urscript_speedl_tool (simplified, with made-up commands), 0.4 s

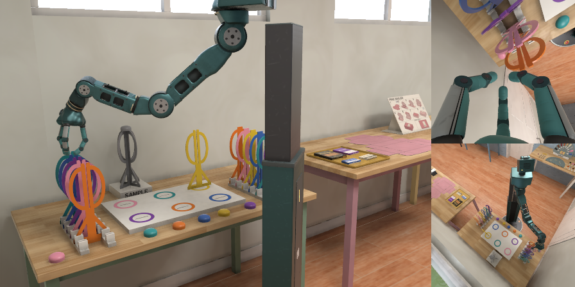R -534 334 1400, -9 98 -20, 86 -3 -51, 25, tips 0 -21 152, 18 10 152, -18 10 152. Base. Camera 1416, -1 22 98, 100 2 0

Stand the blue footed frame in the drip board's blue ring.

speedl(in_tool([0.146, -0.195, -0.007, 0.24, -0.11, 0.80]), a=5)
rq_move(212)
set_thumb([0.000, 0.000, 0.000])
set_index([0.000, 0.000, 0.000])
set_middle([0.000, 0.000, 0.000])
set_base([0.000, 0.000, 0.000])
